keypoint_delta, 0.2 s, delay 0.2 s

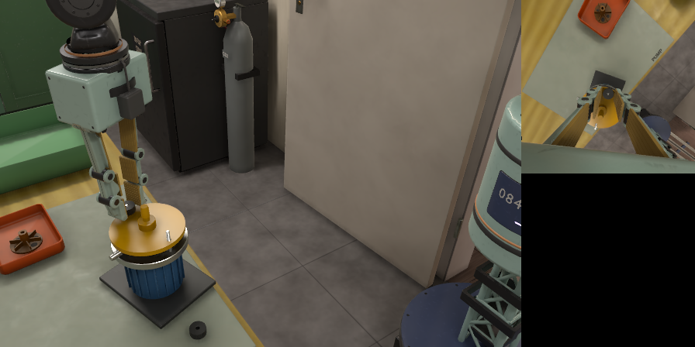R -227 490 638, 0 100 0, 47 0 88, 32. Camera 671, 0 57 82, 100 0 0

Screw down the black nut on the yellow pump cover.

R500500500513500513488500489
